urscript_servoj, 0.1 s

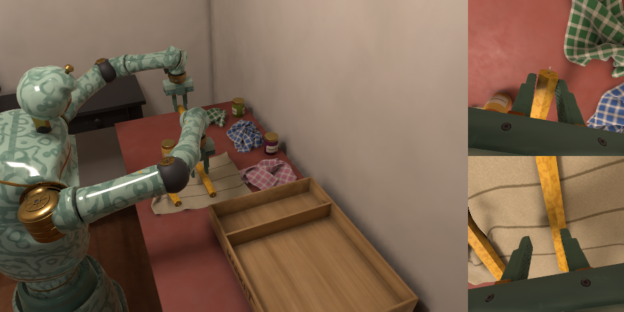R joints 114 8 -97 77 -114 105 -56, 560 1 57, 1 -1 -100, 100 3 1, 40. L joints 117 50 -88 82 141 -127 -12, 585 333 133, 0 0 -100, 100 0 0, 27. Torso joints 197. Base. Camera 308 -1020 906, 28 75 -60, 93 -35 -1
servoj([1.9917, 0.1312, -1.6973, 1.3368, -1.9851, 1.8251, -0.9789]) # right
rq_move(163) # right
servoj([2.0390, 0.8710, -1.5370, 1.4338, 2.4625, -2.2132, -0.2132]) # left
rq_move(191) # left
set_torso([0.197])
set_base([0.000, 0.000, 0.0000])

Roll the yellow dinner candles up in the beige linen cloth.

servoj([2.0078, 0.2252, -1.6782, 1.5753, -1.9916, 1.8252, -0.8713]) # right
servoj([2.0391, 0.8719, -1.5362, 1.4337, 2.4630, -2.2129, -0.2140]) # left
rq_move(206) # left
